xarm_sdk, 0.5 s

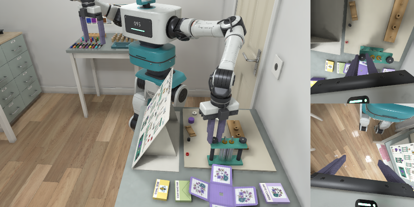R 355 -117 1166, 0 0 -100, 0 100 0, 128. L 406 635 931, 0 0 -100, -81 59 0, 26. Base. Camera 1054 912 1539, -63 -56 -55, -65 76 -3
right.set_servo_cartesian([354.7, -116.9, 1166.4, 179.8, 0.0, -180.0])
right.set_gripper_position(850)
left.set_servo_cartesian([406.2, 635.0, 931.3, -179.8, -0.1, -126.1])
left.set_gripper_position(174)
base.move(0.0, 0.0, 0.0)

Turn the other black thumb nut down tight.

right.set_servo_cartesian([354.6, -116.7, 1166.5, 179.9, 0.0, -180.0])
left.set_servo_cartesian([405.8, 636.1, 931.1, -179.8, -0.1, -124.9])
left.set_gripper_position(274)
